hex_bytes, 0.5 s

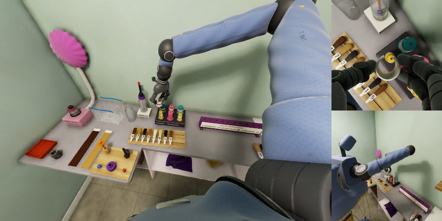R -50 499 612, -17 96 21, 75 -1 66, 34, tips 0 -29 176, 15 27 178, -15 28 178. Head -19 44. Camera 755, 0 70 71, 100 0 0

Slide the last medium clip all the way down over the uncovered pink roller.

4D2B12A128417ED70BDF8800800800800800800800800800800800
